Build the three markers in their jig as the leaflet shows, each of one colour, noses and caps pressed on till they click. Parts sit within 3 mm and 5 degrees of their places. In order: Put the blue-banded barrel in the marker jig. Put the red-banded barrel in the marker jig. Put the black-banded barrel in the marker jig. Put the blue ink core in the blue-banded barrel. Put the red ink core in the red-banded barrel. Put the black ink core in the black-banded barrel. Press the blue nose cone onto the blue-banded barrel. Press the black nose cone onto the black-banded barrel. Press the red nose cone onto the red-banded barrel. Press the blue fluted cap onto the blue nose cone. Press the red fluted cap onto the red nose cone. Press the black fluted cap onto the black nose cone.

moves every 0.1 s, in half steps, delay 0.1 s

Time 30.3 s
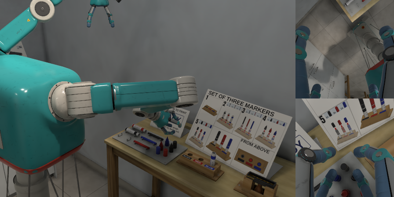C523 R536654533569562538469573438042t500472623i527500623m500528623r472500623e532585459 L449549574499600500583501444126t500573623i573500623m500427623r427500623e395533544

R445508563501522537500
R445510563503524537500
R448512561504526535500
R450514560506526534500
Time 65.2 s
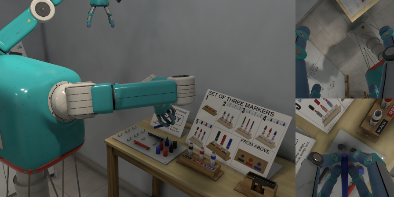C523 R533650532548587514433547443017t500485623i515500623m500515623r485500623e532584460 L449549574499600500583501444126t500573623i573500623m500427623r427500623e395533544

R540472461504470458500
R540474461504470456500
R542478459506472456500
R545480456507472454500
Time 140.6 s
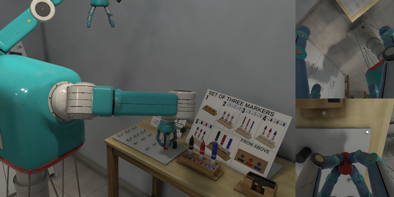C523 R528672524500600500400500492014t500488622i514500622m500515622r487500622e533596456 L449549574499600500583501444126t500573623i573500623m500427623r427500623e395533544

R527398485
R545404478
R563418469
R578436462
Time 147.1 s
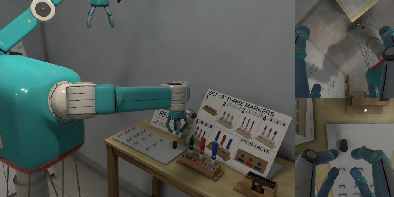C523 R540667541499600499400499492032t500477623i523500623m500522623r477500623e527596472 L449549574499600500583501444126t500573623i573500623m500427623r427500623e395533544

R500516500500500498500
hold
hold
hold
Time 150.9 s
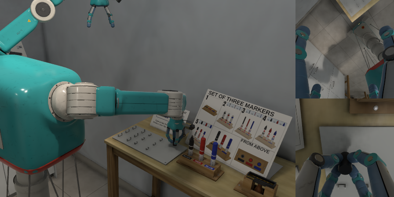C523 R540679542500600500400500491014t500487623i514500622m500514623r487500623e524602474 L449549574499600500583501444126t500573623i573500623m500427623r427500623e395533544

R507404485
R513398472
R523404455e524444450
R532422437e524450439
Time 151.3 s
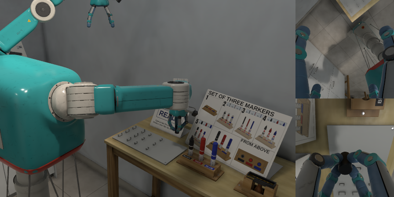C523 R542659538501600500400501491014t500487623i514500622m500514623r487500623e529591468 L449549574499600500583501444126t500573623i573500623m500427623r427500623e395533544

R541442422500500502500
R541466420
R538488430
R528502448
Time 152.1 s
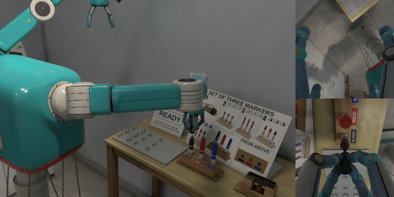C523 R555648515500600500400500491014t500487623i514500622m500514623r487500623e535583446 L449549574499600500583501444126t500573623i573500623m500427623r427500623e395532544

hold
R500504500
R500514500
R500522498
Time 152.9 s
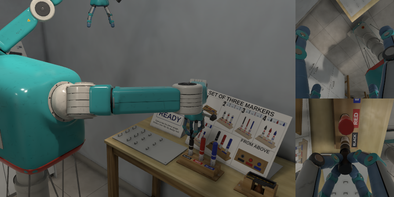C523 R555655515499600501400499491014t500487623i514500622m500514623r487500623e535586446 L449549574499600500583501444126t500573623i573500623m500427623r427500623e395532544

R498512498
R498512498
R500514498
R498518498
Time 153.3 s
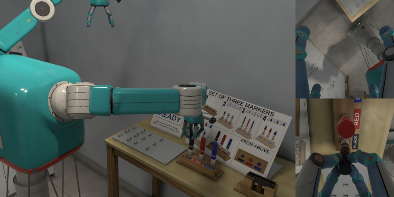C523 R555657515500600501400500491014t500487622i514500622m500514623r487500623e535588446 L449549574499600500583501444126t500573623i573500623m500427623r427500623e395532544

R498522498
Rt500520487i471500481m500471479r529500479
R499518496
R499508496e501496504
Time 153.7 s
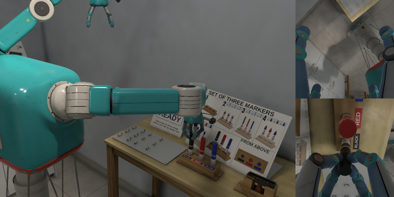C523 R555658515500600502400500491014t500487622i514500622m500514622r487500623e535588447 L449549573500600500583501444126t500573623i573500623m500427623r427500623e395532544

R499498496
R499490496i471500479r530500478
R499486496
R498486498
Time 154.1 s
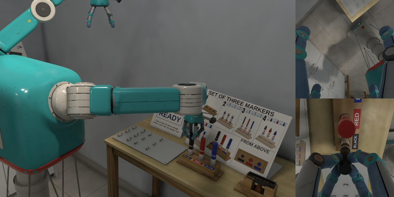C523 R555657515500600501400500491014t500487622i514500622m500514622r487500623e535587447 L450549574499600500583501444126t500573623i573500623m500427623r427500623e395533544

hold
hold
hold
R500500500t500511494i484500491m500484491r517500491
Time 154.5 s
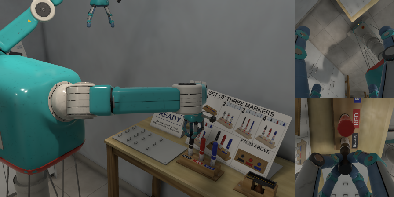C523 R555656515499600501400500491014t500487622i514500622m500514622r487500623e535586446 L449549574499600500583501444126t500573623i573500623m500427623r427500623e395533544

R498506498t500501500i499500500m500499500r501500500
R498506498t500499500i501500500m500501500r499500500
R498504498t500497500i502500500m500502500r498500500
Rt500497499i503500499m500503499r497500499
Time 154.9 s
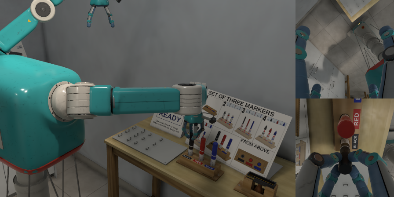C523 R555657515499600501400500491018t500485623i516500623m500516623r485500624e535587447 L449549574499600500583501444126t500573623i573500623m500427623r427500623e395533544

R498496500t500492500i508500500m500508500r491500500
R498482500t500484500i517500500m500517500r481500499
R498462498t500485500r483500500
R493440493t500489500m500512500
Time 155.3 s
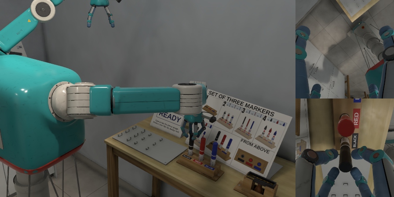C523 R555655515499600501400500491039t500473623i526500623m500526623r474500623e535586447 L449549574499600500583501444126t500573623i573500623m500427623r427500623e395533544

R486426487
R469420472
R449420456
R430438440
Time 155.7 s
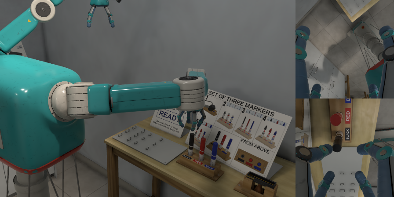C523 R550640510500600501400500491055t500466623i534500623m500534623r466500623e535579441 L449549574499600500583501444126t500573623i573500623m500427623r427500623e395533544

R423462435e489462429
R430480438
R444490451
R460496466
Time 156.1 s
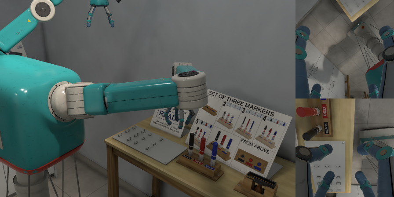C523 R535633497500600501400500491055t500466623i534500623m500534623r466500623e533571426 L449549573499600500583501444126t500573623i573500623m500427623r427500623e395533544

R474498477
R486498487
hold
hold
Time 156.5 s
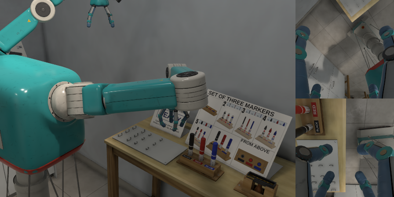C523 R530633493500600501400500491055t500466623i534500623m500534623r466500623e532570420 L449549573499600500583501444126t500573623i573500623m500427623r427500623e395533544

hold
hold
hold
hold
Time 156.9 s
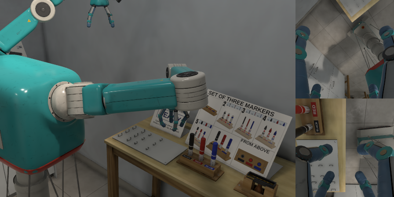C523 R531633493500600501400500491055t500466623i534500623m500534623r466500623e532570421 L449549574499600500583501444126t500573623i573500623m500427623r427500623e395533544

hold
hold
hold
hold
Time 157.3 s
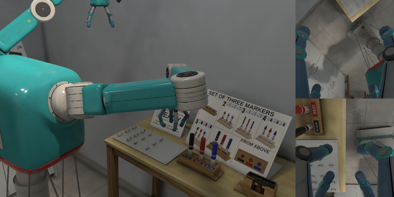C523 R531633493500600501400500491055t500466623i534500623m500534623r466500623e532570421 L449549574499600500583501444126t500573623i573500623m500427623r427500623e395533544

done
